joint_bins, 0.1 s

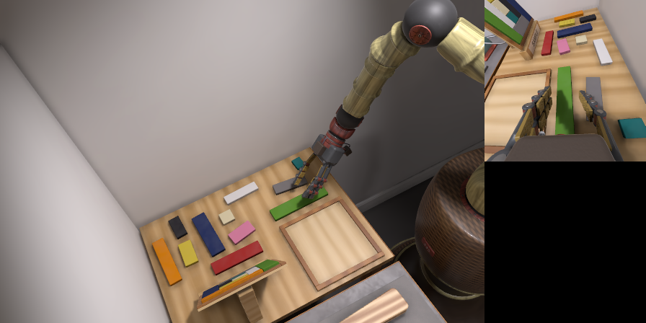R joints 53 21 33 108 -90 -42 39, 487 -303 68, 66 22 -71, 15 -98 -16, 60. Torso joints 179. Base. Camera 760 414 1239, -8 -61 -79, -94 31 -14

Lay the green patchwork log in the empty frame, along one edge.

128 132 128 125 128 122 132 117 128 128 128 128
